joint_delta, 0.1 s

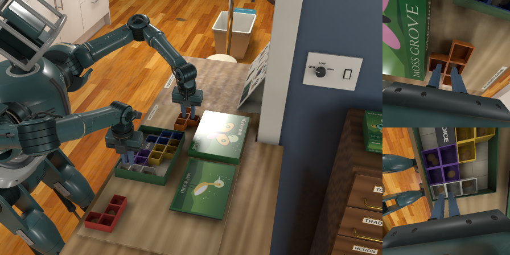R joints 120 26 -116 113 -65 62 -17, 382 -45 79, -1 14 -99, 100 6 0, 11. L joints 115 47 -124 94 -82 82 -48, 491 314 49, 0 19 -98, -100 -1 0, 24. Torso joints 347. Base. Camera 846 -1043 992, -20 79 -58, 97 25 1

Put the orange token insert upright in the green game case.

R485565516506499554308509 L489500498501492489503500 B500500500
